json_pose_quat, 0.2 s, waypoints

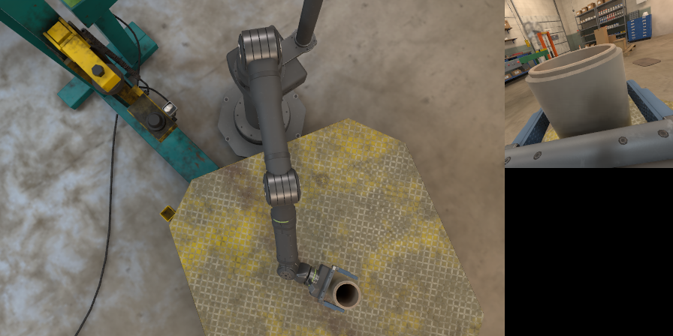R 194 810 736, -54 84 0, 84 54 0, 110. Camera 294 398 2232, -5 -9 -99, -83 56 -1
{"arm": {"position": [0.194, 0.810, 0.736], "rotation": [0.620, -0.342, -0.619, -0.339], "gripper": 0.110}}

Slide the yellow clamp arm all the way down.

{"arm": {"position": [0.198, 0.804, 0.738], "rotation": [0.619, -0.342, -0.620, -0.339]}}
